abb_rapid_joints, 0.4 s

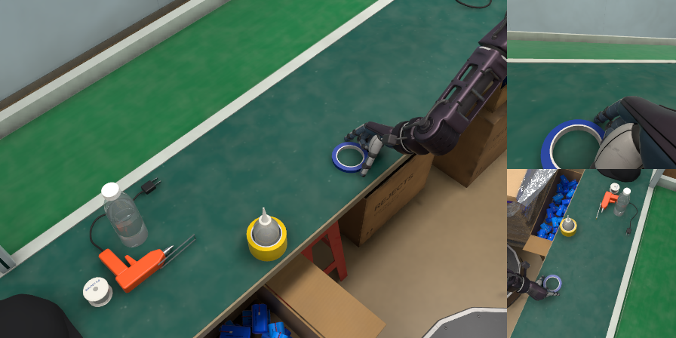R joints 8 85 -52 124 2 -65 161, 393 -389 8, 55 17 -81, 28 -96 -2, 61, tips 13 -10 103, 13 90 104, 5 37 62, -8 34 56, -18 33 50. Torso joints 572. Camera 498 317 923, 10 -59 -80, -99 -6 -8
MoveAbsJ [7.7,85.1,-51.6,124.5,1.7,-64.5,160.9], vmax, fine, tool0;
g_MoveTo 60.8;
Set_thumb [12.7,-10.3,103.3];
Set_index [13.5,89.5,103.7];
Set_middle [4.9,36.7,62.3];
Set_ring [-8.4,33.8,55.8];
Set_little [-18.1,33.0,50.0];
Set_torso [572.1];

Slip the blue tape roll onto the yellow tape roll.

MoveAbsJ [7.7,85.0,-51.6,124.3,2.0,-64.2,160.8], vmax, fine, tool0;
g_MoveTo 34.0;
Set_thumb [12.7,0.7,100.3];
Set_index [12.6,76.0,99.4];
Set_middle [4.9,36.3,62.7];
Set_ring [-8.3,33.9,56.0];
Set_little [-17.9,33.1,50.0];
